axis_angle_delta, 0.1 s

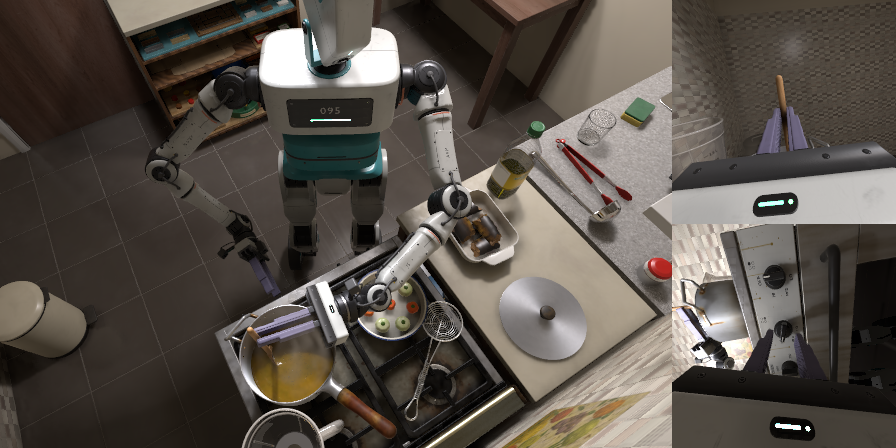R 436 -185 795, 87 49 0, -15 26 -96, 40. L 656 -145 1131, 36 -92 16, -93 -36 0, 11. Base. Camera 864 13 1978, -48 0 -88, 1 100 -1

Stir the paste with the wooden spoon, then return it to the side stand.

right position: 0.0 0.0 0.0
left position: 3.4 0.4 0.0; rotation: -0.02 0.01 1.00 2.3; gripper: 0.0
